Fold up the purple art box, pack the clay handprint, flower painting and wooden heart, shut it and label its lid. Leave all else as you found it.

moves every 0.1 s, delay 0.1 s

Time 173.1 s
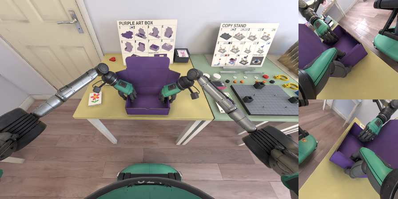C553 R527620334500600499400500501011t513531624i517557625m503559625r488558621l471556609e591579266 L468620339500600500401500515004t515458622i521438625m505440623r488440620l473439609e408567274 E500545

Rt501489500i502513500m500512500r500510500l500516500
Rt502483500i502517500m501515500r500515501l500520500 Lt505477489i499518493m500503500r500501500l500501500
Rt501482500i503519500m501517500r500518501l499518501
Rt500483500i502519500m501518500r500520501l500520500
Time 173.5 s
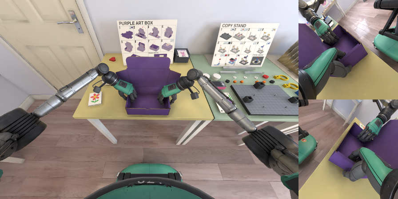C553 R527620334500600499400500501038t515519624i518571625m504572625r488570621l471573609e591579266 L468620339500600500401500515004t516458622i522438625m505439624r488441620l473440609e408567274 E500545

Rt500484500i502519500m500518500r500516501l500518498
Rt500488500i501514500m500514500r500516500l502514497
Ri501508500
Rt500497500l501503499
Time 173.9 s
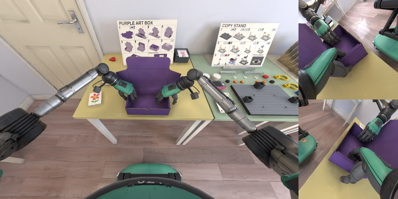C553 R527620334500600499400500501076t515501624i520592625m504592625r487591622l472594608e591579266 L468620339500600500401500515004t516458622i522438625m505439624r488441620l473440609e408567274 E500545

hold
hold
hold
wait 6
R500493500
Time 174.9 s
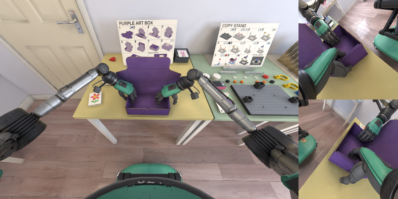C553 R527620334500600499400500501080t515499624i521594625m504594625r487595622l472596607e591579266 L468620339500600500401500515004t516458622i522438625m505439624r488441620l473440609e408567274 E500545

R500473500
R500455500501501500500
R498452498501503500500
R495461496500507501500
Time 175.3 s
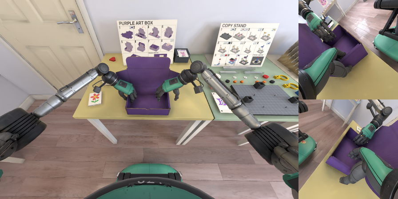C553 R527605334500600500400500503080t515499624i521594625m504594625r487595622l472596607e593575268 L468620339500600500401500515004t516457622i522438625m505439624r488441620l473440609e408567274 E500545

R491474494501513501500
R488484492501518502500 Lt506478489i498519492m500504498r500501500
R486489491501519503500
R485490491502519503500
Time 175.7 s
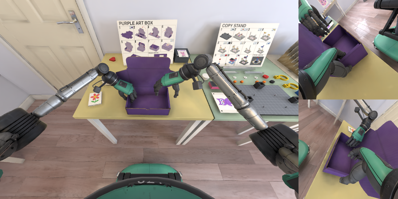C553 R522597331498600502403497525080t515499624i521594625m504594625r487595622l472596607e595576265 L468620339500600500401500515004t516458622i522438625m505440624r488441620l473440609e408567274 E500545

R483492490502519502500
R481494489502519502500
R478497489502519502500
R476499489501519502500
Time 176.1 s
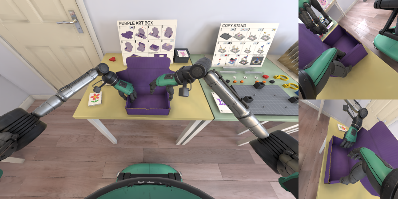C553 R515594328496600506412494548080t515499624i521594625m504594625r487595622l472596607e595578262 L468620339500600500401500516004t516458622i521438625m505440624r488441620l473440609e408567274 E500545

R475500489501520503500
R476499489502520503500
R476499488502519502500
R474500487502519502500
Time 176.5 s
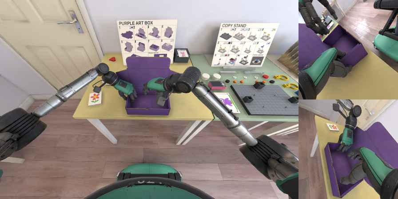C553 R504594322494599510432489573080t515499624i521594625m504594625r487595622l472596607e587585260 L468620339500600500401500516004t516458622i521438625m505440624r488441620l473440609e408567274 E500545

R468503484502519502500
R461506480502519502500
R456508476502519502500 Lm500504499r500502500
R453509473502519502500
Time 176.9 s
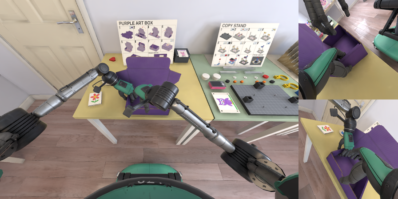C553 R488596314494599514455485588080t515499624i521594625m504594625r487595622l472596607e572592258 L468620339500600500401500516004t516458622i521438625m505440624r488441621l473440609e408567274 E500545

R452509473502519502500
R458507476502516502500
R476504486501509501500 Lt505478490r500503499
hold
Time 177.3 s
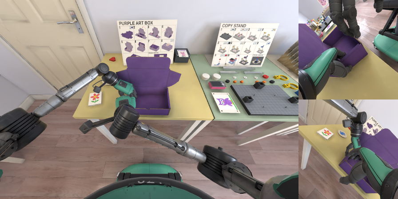C553 R472599305495598517476482595080t515499624i521594625m504594625r488595622l472596607e554595255 L469620339500600500401500516004t516458622i521438625m505440624r488442621l473440609e408567274 E500545

hold
R501500501500500500500
hold
R500501502
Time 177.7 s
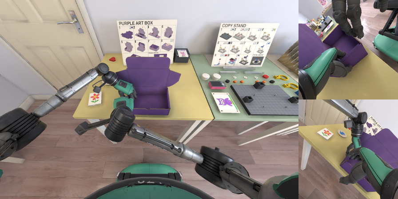C553 R472599305495598517476482596080t515499624i521594625m504594625r488595622l472596607e554595255 L468620339500600500401500516004t516458622i521438625m505440624r488442621l473440609e408567274 E500545

R501506507
R502511511500501500500
R502513509
R501510506
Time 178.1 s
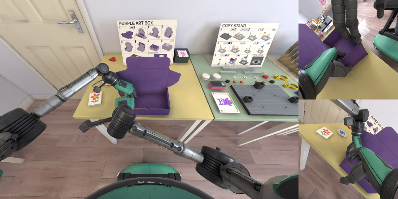C553 R472603308496598517477482596080t515499624i521594625m504594625r488595622l472596607e555595255 L468620339500600500401500516004t516458622i521438625m505440624r488442621l473440609e408567274 E500545

R500505503
R500502501
hold
hold
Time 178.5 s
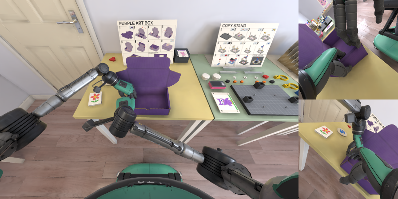C553 R472605309496598517477482596080t515499624i521594625m504594625r488595622l472596607e555595255 L468620339500600500401500516004t516458622i521438625m505440624r488442621l473440609e408567274 E500545

R500500500
R500504500
R500507500
R500508500
R500508500
